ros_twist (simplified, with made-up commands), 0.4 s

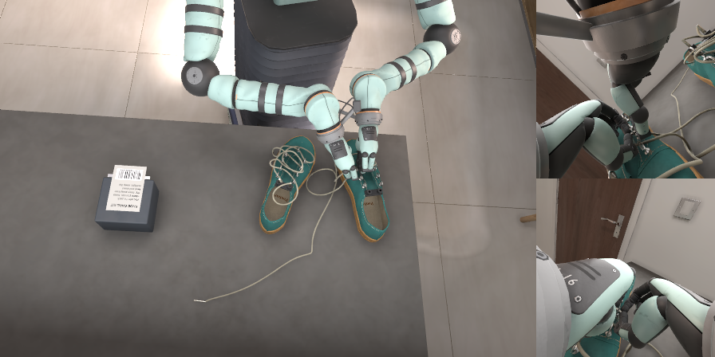R 570 3 68, 18 43 -88, 98 -12 14, 0, tips 14 33 90, 16 44 92, 6 37 54. L 575 21 73, 51 -11 -85, -84 13 -53, 0, tips 15 -31 90, 17 -43 91, 5 -36 59. Base. Camera 917 -356 1014, -36 14 -92, 23 97 6

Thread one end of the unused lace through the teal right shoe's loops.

right_twist: {linear: {x: -0.001, y: -0.004, z: 0.009}, angular: {x: 0.00, y: 0.02, z: 0.02}}
right_gripper: {position: 0.007}
right_thumb: {thumb_x: -0.002, thumb_y: -0.023, thumb_z: 0.005}
right_index: {index_x: -0.002, index_y: 0.026, index_z: 0.003}
right_middle: {middle_x: -0.002, middle_y: -0.001, middle_z: 0.016}
left_twist: {linear: {x: 0.000, y: 0.000, z: 0.000}, angular: {x: 0.00, y: 0.00, z: 0.00}}
left_gripper: {position: 0.000}
left_thumb: {thumb_x: 0.001, thumb_y: 0.000, thumb_z: 0.001}
left_index: {index_x: 0.000, index_y: 0.000, index_z: 0.000}
left_middle: {middle_x: 0.000, middle_y: -0.001, middle_z: -0.010}
cmd_vel: {linear: {x: 0.000, y: 0.000}, angular: {z: 0.000}}
